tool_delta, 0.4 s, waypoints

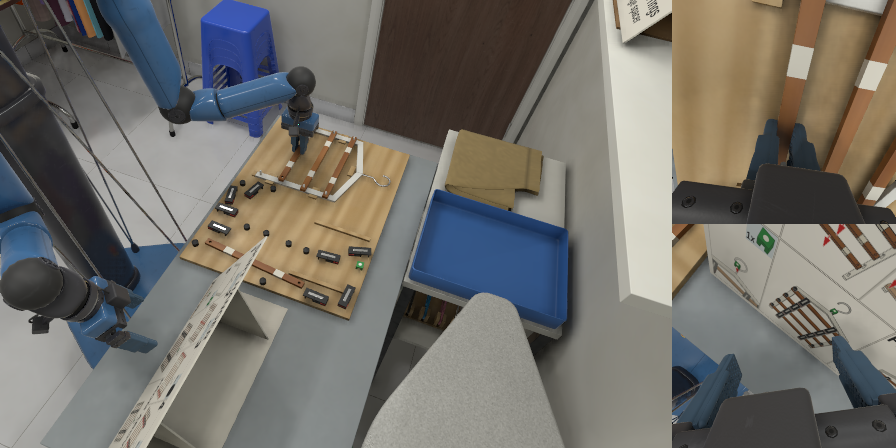R -303 784 357, 40 90 16, 49 -6 -87, 94. L -34 875 969, 0 100 0, 94 0 -33, 15. Base. Camera 920, 7 78 62, 100 -8 0

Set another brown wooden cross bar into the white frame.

R500500500 L500500505500500500485
